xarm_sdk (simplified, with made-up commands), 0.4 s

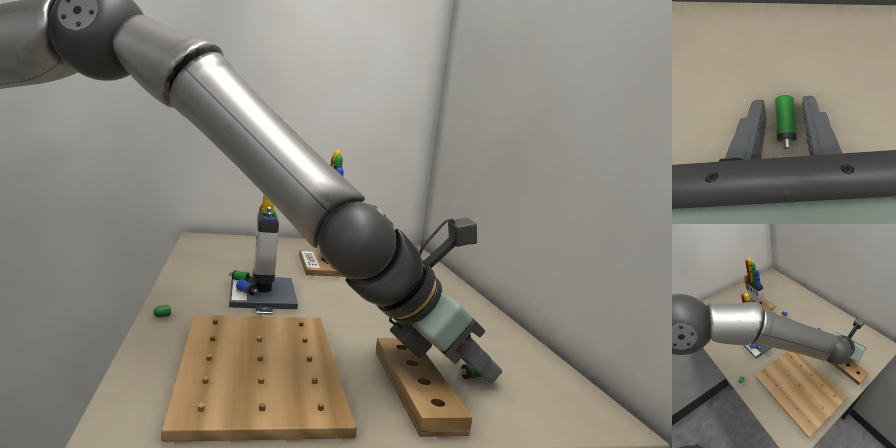R 851 -168 20, 75 13 -65, 17 -98 0, 31. Base. Camera 577 -678 281, 17 96 -20, 98 -15 10
arm.set_servo_cartesian([851.1, -168.1, 19.9, 179.9, -49.6, 10.1])
arm.set_gripper_position(241)
base.move(0.0, 0.0, 0.0)

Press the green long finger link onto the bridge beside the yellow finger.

arm.set_servo_cartesian([852.4, -168.0, 17.8, 179.9, -49.6, 10.1])
base.move(0.0, -0.1, 0.0)
